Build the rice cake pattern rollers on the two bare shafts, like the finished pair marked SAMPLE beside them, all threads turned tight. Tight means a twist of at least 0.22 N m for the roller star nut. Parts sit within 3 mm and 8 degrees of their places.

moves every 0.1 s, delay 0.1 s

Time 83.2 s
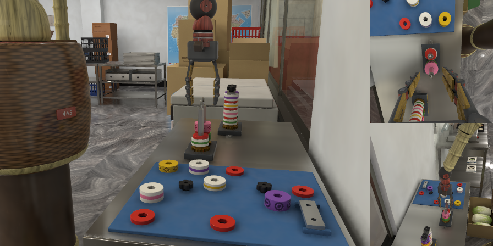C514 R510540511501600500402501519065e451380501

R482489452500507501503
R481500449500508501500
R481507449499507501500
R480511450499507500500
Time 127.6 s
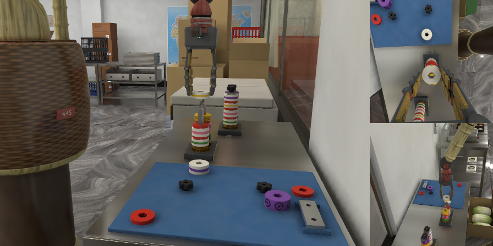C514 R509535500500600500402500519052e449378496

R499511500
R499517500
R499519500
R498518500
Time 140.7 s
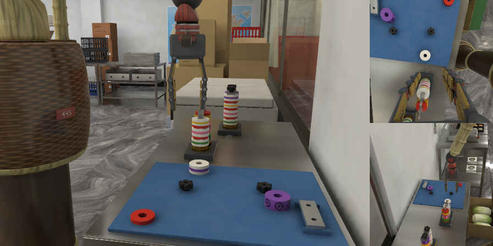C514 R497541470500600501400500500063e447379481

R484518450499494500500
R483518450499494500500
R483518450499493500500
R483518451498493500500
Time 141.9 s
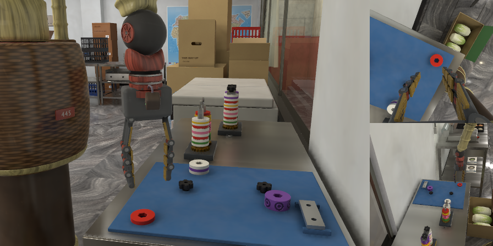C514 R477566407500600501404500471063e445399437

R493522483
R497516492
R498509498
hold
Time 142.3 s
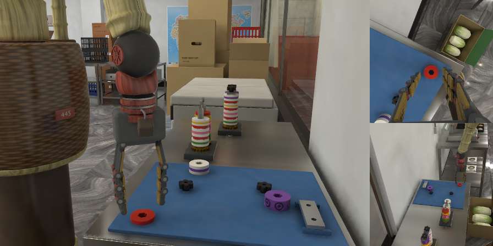C514 R475575400500600501405500469063e444408430

hold
hold
hold
hold
R500499501
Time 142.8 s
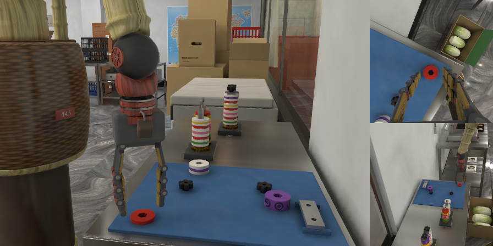C514 R474575401500600500405500469063e445409429

R500499501
R500499501
hold
hold
R499504501
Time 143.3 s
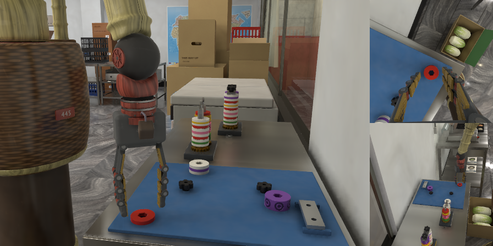C514 R475575401500600500405500469063e445409430

R499510501
R500512502
R500509501
R499504501
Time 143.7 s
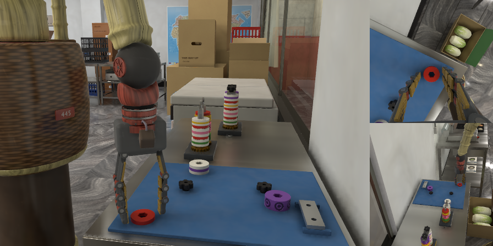C514 R475580401500600501405500469063e446413429

hold
hold
R499498501499499500460
R499498501499499500460
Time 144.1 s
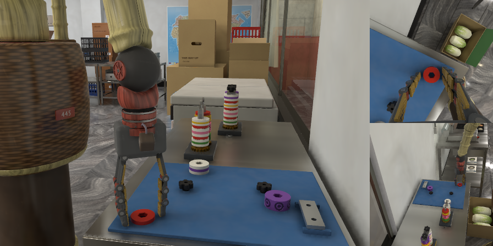C514 R475581401500600500405500469063e446414428

R499498501500500500460
hold
R500499500
R500499500500500499460
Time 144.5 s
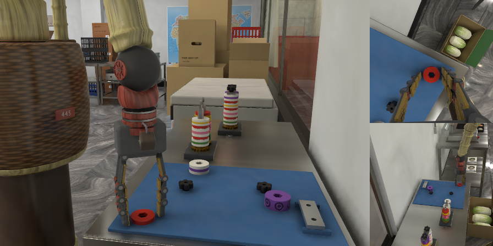C514 R475581401500600500405500468057e446413429

R499498501500500499460
R498498501500500500490
R499498500500500500490
R500499500500500500490
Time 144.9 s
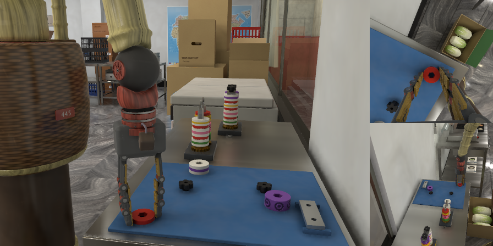C514 R475581401500600500405500469047e446413429

R499497501
R499491501
R500484503
R503474512500502500500
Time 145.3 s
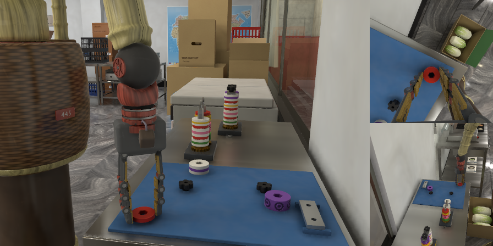C514 R475578401500600500405500469047e446411430

R507467524500503500500
R511468536500505500500
R513474545500506500500
R515478548501507500500
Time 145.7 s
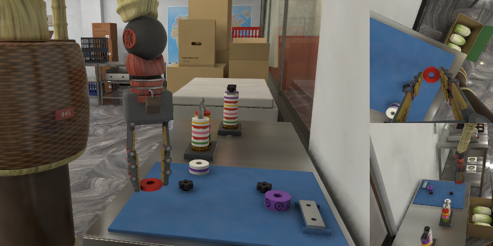C514 R479566413500600499403500474047e446401438

R515478547501507500500
R515477546501507500500
R514477547501507500500
R514477547502507500500
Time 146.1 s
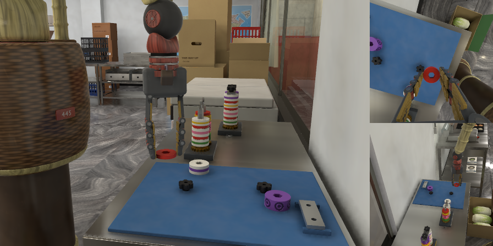C514 R486557433500600499401500485047e448392453

R514477547502507500500
R514477546501507500500
R515477546501507500500
R514478547501507500500
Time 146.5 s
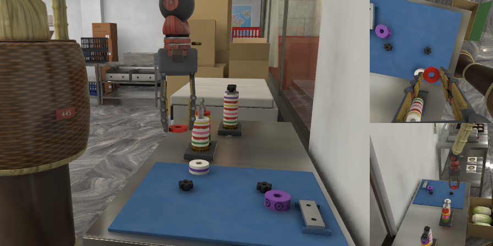C514 R493547453500600499400500495047e449384468

R514478547501507500500
R515479547501507500500
R516480547502507500500
R515485549502507500500
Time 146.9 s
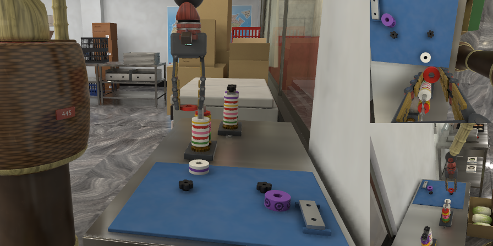C514 R500538474500600498400500506047e447378481

R515490549501507499500
R514495545501506499500
R512499538501505500500
R508501526501504500500
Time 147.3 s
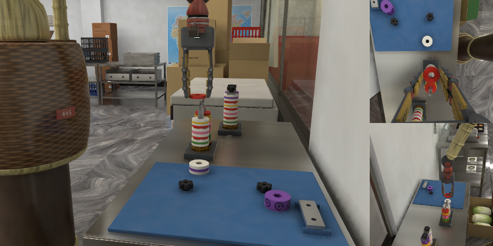C514 R507535494500600499401500516047e448377492

R504500514
R500499505
hold
hold
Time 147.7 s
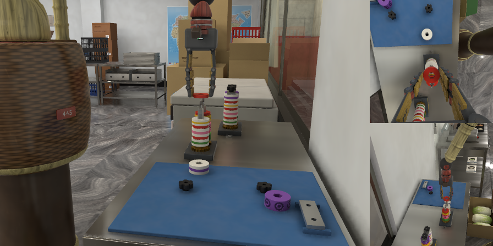C514 R509536500500600499402500518047e450379496

R499499500
hold
R499504500
R499509499
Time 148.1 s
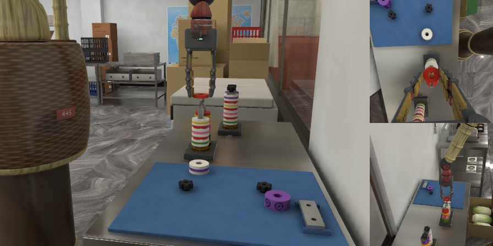C514 R509536500500600499402500518047e450379496

R499516498
R499519499
R498517500
R498512500
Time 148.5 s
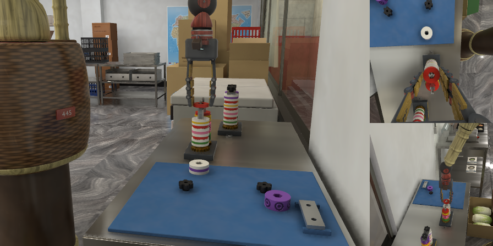C514 R509544500500600500402500518047e454384497

R498513500
R499516500
R499514500
R499508500
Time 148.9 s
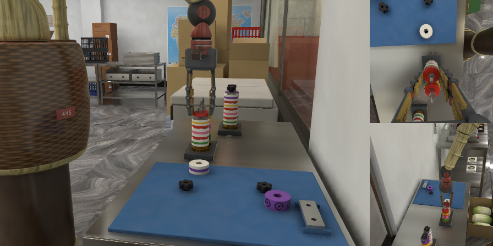C514 R509552499500600500402500518047e459390497

R499503500
hold
hold
R499498500
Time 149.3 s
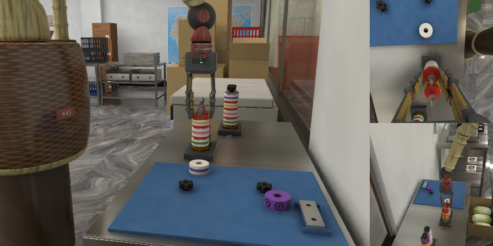C514 R509553499500600499402500518047e459390497

hold
hold
hold
R498498500
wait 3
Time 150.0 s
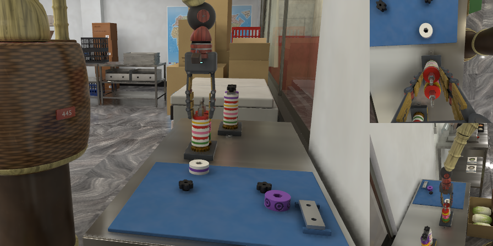C514 R509553499500600499402500518047e459390497

R498498500500500500513
hold
hold
hold
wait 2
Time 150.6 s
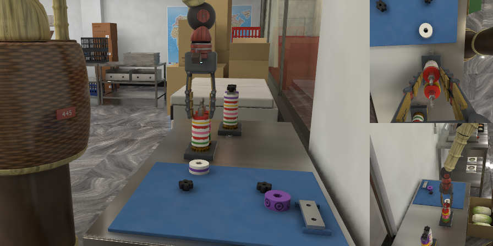C514 R509553500500600499402500518053e459390497

hold
hold
R499497499
R499491499
R499482499
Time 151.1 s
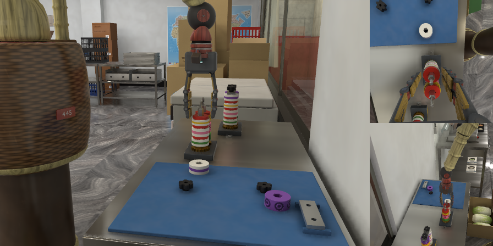C514 R509552499500600499402500518060e459390497

R500467498
R502458493501502500500
R508466478501507500500
R514482463500513501503
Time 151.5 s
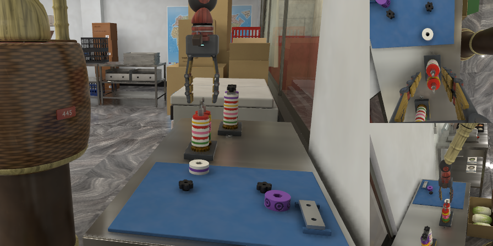C514 R510538497501600500402501520060e453382496

R519499454500516501500
R522509451500516500500
R521515452499516500500
R519515454499517500500
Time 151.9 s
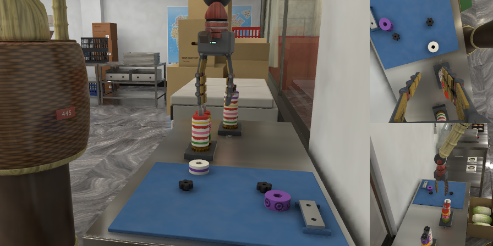C514 R519539477499600501409499542063e456384485

R518515454499517499500
R518516453499516499500
R518517453499516499500
R520517453499516499500
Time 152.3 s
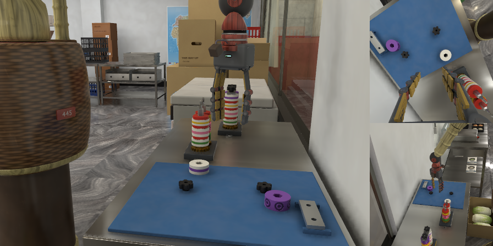C514 R527547457499600501423499563063e463393474

R520517453499516499500
R519517453499517499500
R519517454499517499500
R519517455499516499500
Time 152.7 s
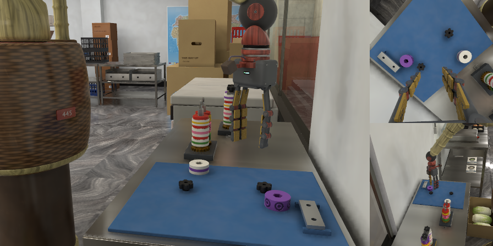C514 R538557434499600500444499583063e470409459

R519519456499516499500
R517520460499514499500
R512522470499509499500
R508521480499504499500
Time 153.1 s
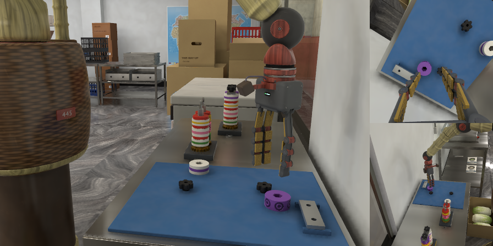C514 R544565418499600500460499592063e473421451

R503517490
R500510497
R499503500
R499499500
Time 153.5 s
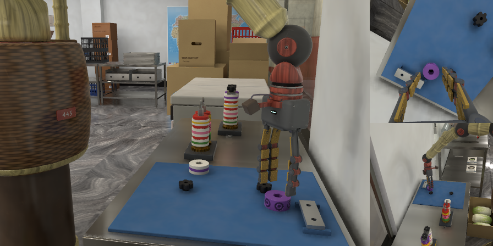C514 R546572414499600500462500592063e475430448

hold
hold
hold
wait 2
R497497500
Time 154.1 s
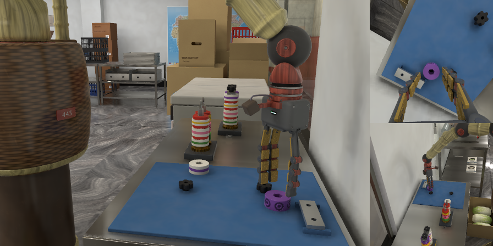C514 R546572414500600499462500592063e475430448

hold
hold
hold
R499502500
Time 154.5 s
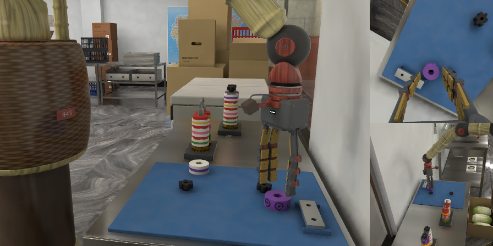C514 R546572414500600499462500592063e475430448

R499505499501500500500
R498510499
R498512499
R497510500
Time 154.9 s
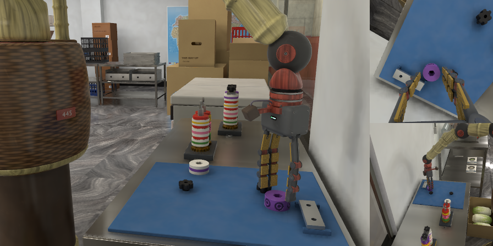C514 R546577414499600500462499592063e476434447

R498504499
R498501500
R498499500
hold
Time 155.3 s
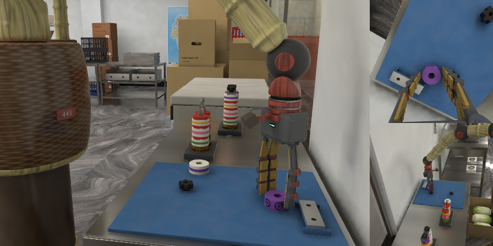C514 R546578414500600500462500592063e476436447

R499498500500500500460
R499498500500500500460
R499498500500500500460
hold
R498498500
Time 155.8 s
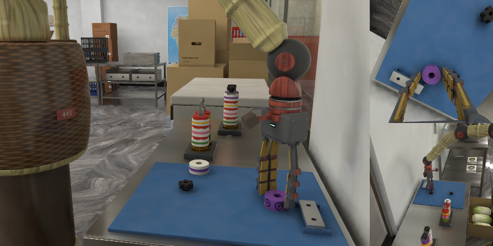C514 R546578414499600500462500592063e476436447

R498498500500500499460
R498498500500500499490
R498498500500500500490
R498498500500500500490
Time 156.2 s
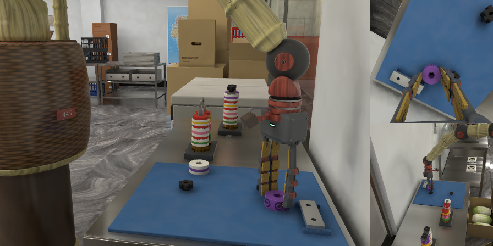C514 R546578414500600500462500592053e476435447

hold
R499497500
R499491500
R498481501
